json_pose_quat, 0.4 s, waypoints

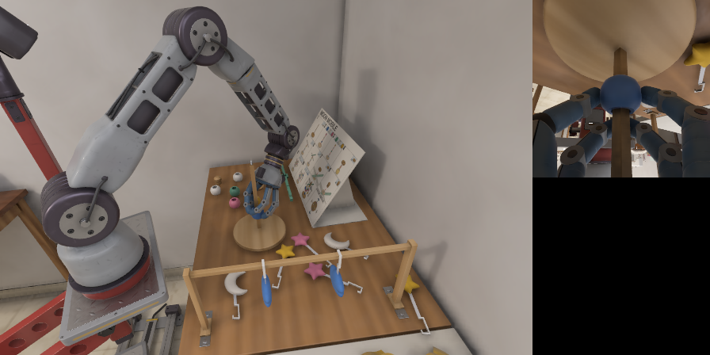R 685 43 851, -60 -25 -76, 39 -92 -1, 35, tips 18 -26 146, 18 26 146, -18 5 146, -18 -5 146. Base. Camera 457 -575 1382, 35 77 -53, 89 -45 -8
{"arm": {"position": [0.685, 0.043, 0.851], "rotation": [0.066, 0.920, 0.187, -0.337], "gripper": 0.035, "thumb": [0.018, -0.026, 0.146], "index": [0.018, 0.026, 0.146], "middle": [-0.018, 0.005, 0.146], "ring": [-0.018, -0.005, 0.146]}, "base": [0.000, 0.000, 0.000]}

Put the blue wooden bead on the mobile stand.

{"arm": {"position": [0.685, 0.043, 0.808], "rotation": [0.065, 0.921, 0.188, -0.334], "gripper": 0.038, "thumb": [0.018, -0.027, 0.146], "index": [0.018, 0.027, 0.146], "middle": [-0.018, 0.006, 0.146], "ring": [-0.018, -0.006, 0.146]}}
